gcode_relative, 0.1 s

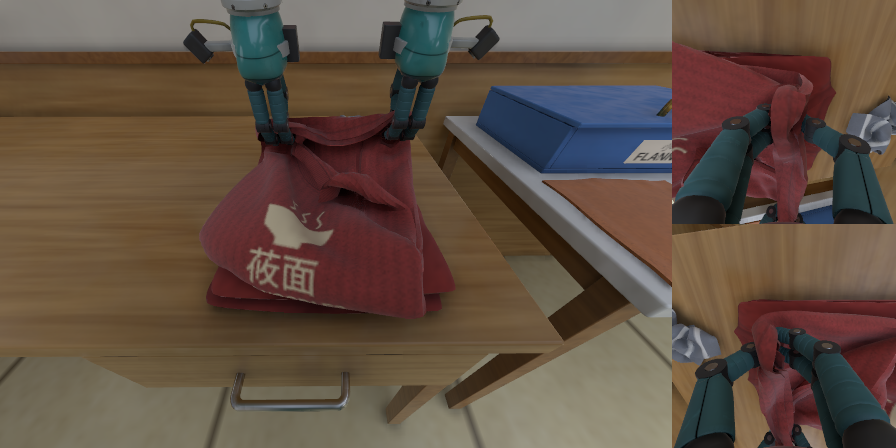R 547 -97 919, 21 1 -98, -98 -3 -21, 0, tips 0 -20 143, 12 -4 144, -12 -6 143. L 546 85 916, 21 0 -98, 98 0 21, 3, tips 0 19 144, 12 -1 146, -12 0 145. Base. Head 0 42. Camera 192 0 1051, 74 0 -67, 0 -100 0

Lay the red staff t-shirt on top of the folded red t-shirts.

T1 G91 G1 X2.9 Y1.0 Z-3.1
T2 G91 G1 X3.1 Y0.0 Z-3.0 A0.0 B0.0 C0.0 S0.0
